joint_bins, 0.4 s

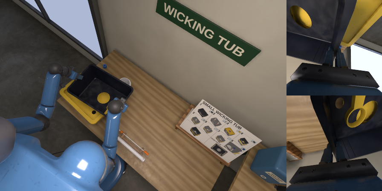R joints -5 -4 129 -4 -98 24, 470 -193 997, 44 -2 -90, 31 94 13, 16. L joints -1 15 105 14 -97 -11, 583 153 997, 36 -24 -90, 31 94 -13, 13. Torso joints 750. Base. Camera 103 -353 2045, 40 4 -91, 24 -97 6

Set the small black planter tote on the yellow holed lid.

95 129 127 110 124 163 0 148 134 120 139 123 103 1 128 128 128 128
